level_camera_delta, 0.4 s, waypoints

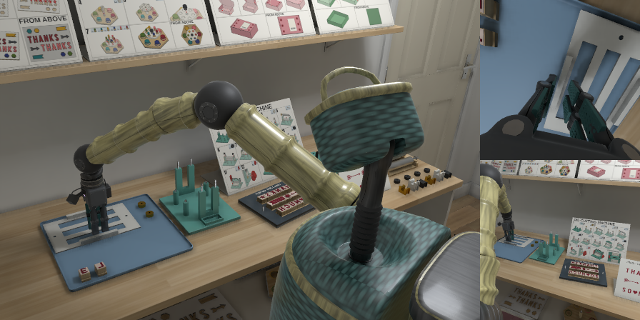R -418 855 1219, 1 100 -1, -54 1 84, 24. Camera 914, 1 45 89, 100 -3 0

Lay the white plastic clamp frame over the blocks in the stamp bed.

R499524499500500500500
